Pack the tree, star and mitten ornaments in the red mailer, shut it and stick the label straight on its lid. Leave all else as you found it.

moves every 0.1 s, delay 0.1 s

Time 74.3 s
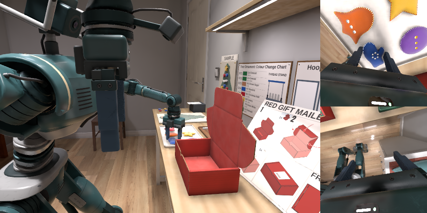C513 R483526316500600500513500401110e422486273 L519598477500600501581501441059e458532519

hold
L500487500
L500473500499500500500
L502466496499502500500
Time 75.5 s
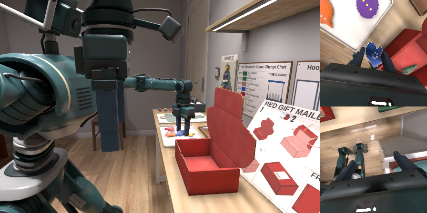C513 R483526316500600500513500401110e422486273 L528576447500600500547500412048e477524501

L518485445499524500500
L514487455499519500500e517489459
L510492468500513499500
L505496484500507499500
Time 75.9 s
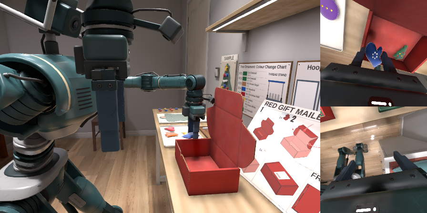C513 R483526316500600500513500401110e422486273 L535570424499600500515500401048e487521481

L501499495
hold
hold
L501513500
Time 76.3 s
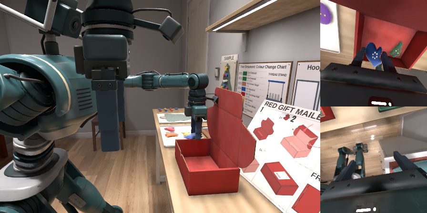C513 R483526316500600500513500401110e422486274 L536569420500600500509500400047e488520477

L501527500
L500536500
L500537500
L499538500
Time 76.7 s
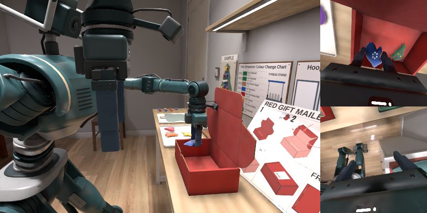C513 R483526316500600500513500401110e422486274 L537578420500600500509500400047e488525477

L499538500
L500534499
L500527499500500500526e499511495
L500515500e499504498
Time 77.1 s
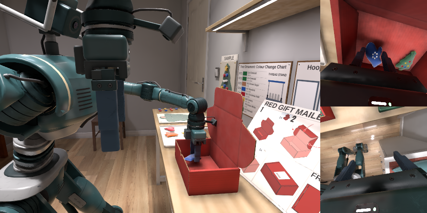C513 R483526316500600500513500401110e422486274 L537594420500600500509500400047e487533475

L500505500
hold
hold
hold
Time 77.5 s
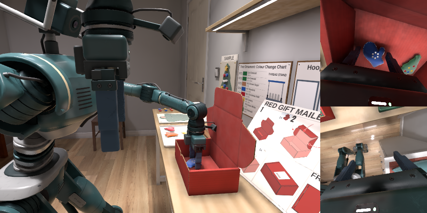C513 R483526316500600500513500401110e422486273 L537598420500600500509500400073e486534475

hold
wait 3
L500487500
L500474500
L500462500
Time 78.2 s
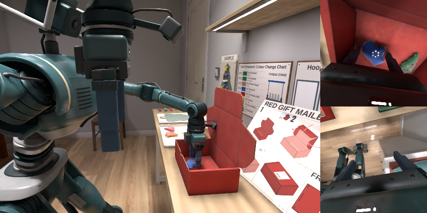C513 R483526316500600500513500401110e422486273 L537594420500600500510500400073e487533475

L499457502500501500500
L496456507500503500500
L492462516500507500504e497479519
L489475532500512500500e490485533
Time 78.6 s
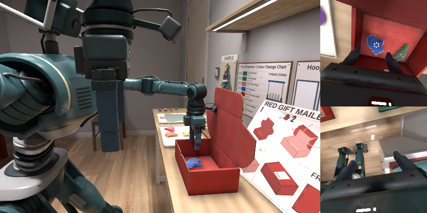C513 R483526316500600500513500401110e422486273 L535577422500600500506500400075e487526478

L489488548500516500503e484493542
L492496557500516501500e480498543
L496498558500515501500e478498540
L500500558500514501500
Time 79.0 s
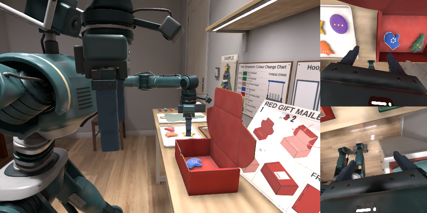C513 R483526316500600500513500401110e422486273 L532572442501600499484499401080e481522495

L503502558500514501505
L506502558501514500500
L507503558501513500500
L507502558501513501500
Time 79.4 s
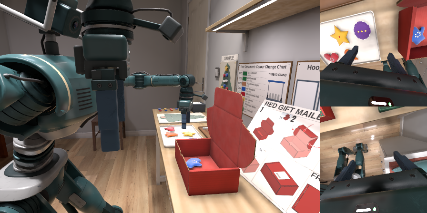C513 R483526316500600500513500401110e422486273 L533572467501600499464500407085e472522508

L508502557500514501500e486497514
L508501556500516501500e488496511
L507500554501517500503e493495508
L505499543501517500500
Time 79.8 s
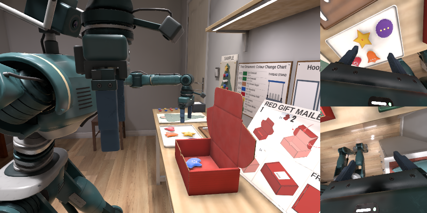C513 R483526316500600500513500401110e422485273 L537573491500600499445499416085e466521514

L503496530501514500500
L502497515501509500500
L501499505
L500500500500500500500
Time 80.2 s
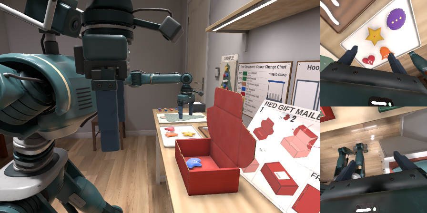C513 R483526316500600500513500401110e422486273 L538572502500600500431500427088e464520516

hold
hold
hold
L503513496500501500500
L505526492500503500500
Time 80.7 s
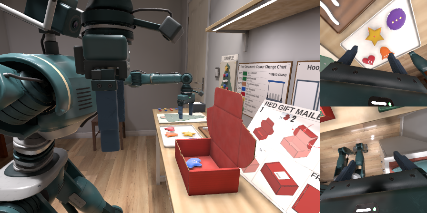C513 R483526316500600500513500401110e422486273 L538572502500600500432500427088e464520516

L506536489500504500500
L506538489500504500500
L504536492
L502531496
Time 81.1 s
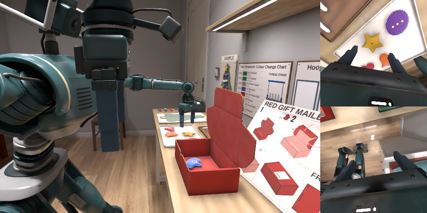C513 R483526316500600500513500401110e422486273 L540585498500600500428500430088e467526513

L500527499500500500500
L500523499
L500514499
hold
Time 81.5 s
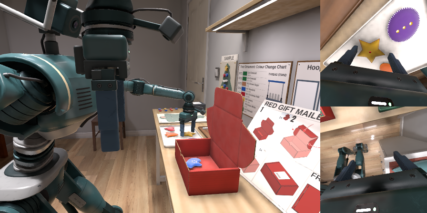C513 R483526316500600500513500401110e422486273 L541597497500600500428500431088e468531510

hold
hold
L500500501500500500466
L500499501
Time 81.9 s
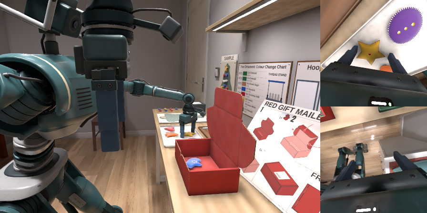C513 R483526316500600500513500401110e422486273 L541598497500600500428500431088e468532510

hold
hold
hold
hold
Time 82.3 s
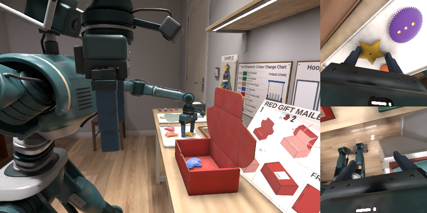C513 R483526316500600500513500401110e422486273 L541598497500600500428500431069e468532510

hold
hold
hold
hold
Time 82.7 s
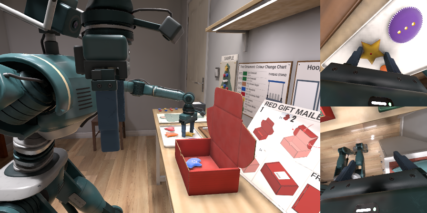C513 R483526316500600500513500401110e422486273 L541598497500600500428500431062e468532510

L500488500
L500475499e500486504
L499467494
L497468486500501500500
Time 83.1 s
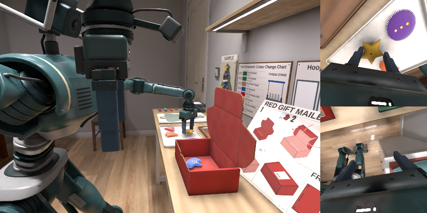C513 R483526316500600500513500401110e422486273 L541591497500600500428500430058e468529511

L495476469500504500496
L492483454500507500500
L489488445501509500500
L489489442500510500500e512495488
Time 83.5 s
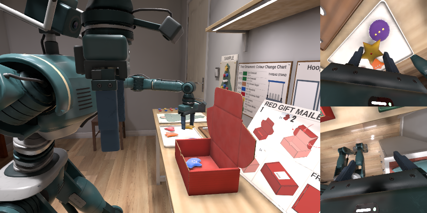C513 R483526316500600500513500401110e422486273 L538582482500600501423500436057e468525511

L488491442500512500500e513494486
L488491442500514500500
L490491442500517500500
L494490441499518500500
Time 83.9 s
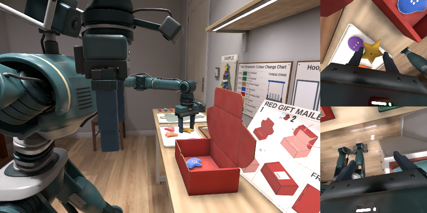C513 R483526316500600500513500401110e422486273 L533578457501600501413501451056e474523505

L499491441499517501500
L504491441500516501500e523493459
L508491441500514500500
L510491442499512500500
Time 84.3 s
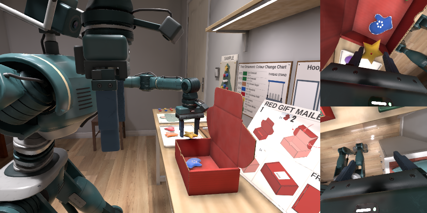C513 R483526316500600500513500401110e422486273 L533574432500600501403500475056e483522491

L511492443499509500500
L512492446499508500500
L510493456499506500500
L507495468500504500500
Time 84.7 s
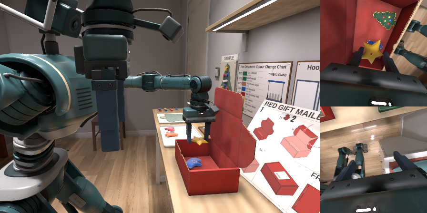C513 R483526316500600500513500401110e422486273 L537570408500600500401500488056e489520469

L504498484500502499500
hold
hold
hold
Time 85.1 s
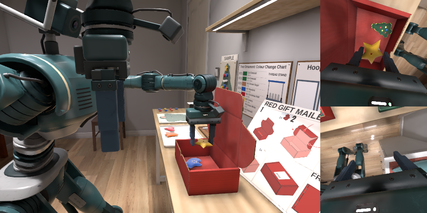C513 R483526316500600500513500401110e422486273 L538569402500600500400500491056e490519460

L500513500
L499526499499500500500
L499535500e500515500
L500536500
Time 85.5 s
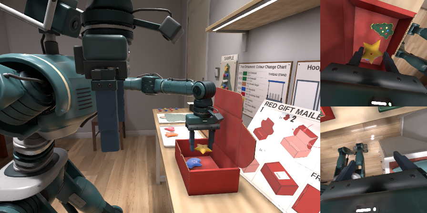C513 R483526316500600500513500401110e422486273 L538577402500600500400500491056e490522460

L500538500
L499537499
L499533500
L500526500500500500521
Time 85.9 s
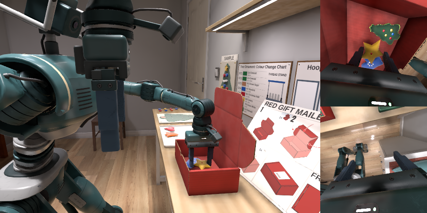C513 R483526316500600500513500401110e422486273 L538592402500600500400500490056e489530459

L500516500
hold
hold
hold
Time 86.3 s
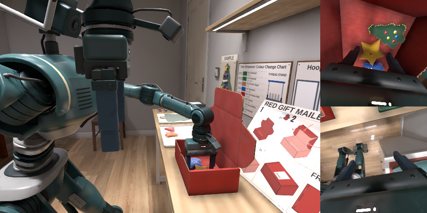C513 R483526316500600500513500401110e422486273 L538598402500600500400500490077e488534458

hold
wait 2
R500500500500500500473 L500486500
R500500500500500500460 L501471500
R500500500500500500460 L501459500e504477504
